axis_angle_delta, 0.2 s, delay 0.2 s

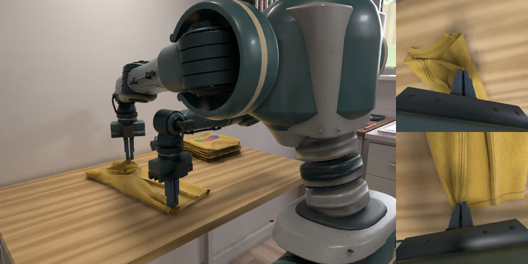R 306 131 826, 0 0 -100, 12 -99 0, 3. L 628 76 861, 0 1 -100, -46 -89 -1, 3. Base. Camera -305 561 1186, 74 -63 -23, -65 -76 -2

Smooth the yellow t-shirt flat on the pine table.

right position: 0.0 0.0 0.0; gripper: 0.5
left position: -0.5 1.2 1.7; rotation: -0.07 -0.09 0.99 4.0; gripper: 0.4
